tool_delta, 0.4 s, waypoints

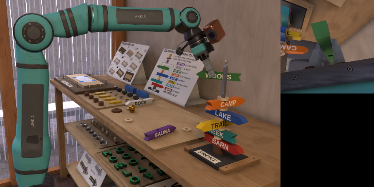R 280 208 1104, 47 87 -16, 34 -1 94, 21. Camera 1288, 0 26 97, 100 -1 0

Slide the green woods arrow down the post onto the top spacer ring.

R439407429535499558479
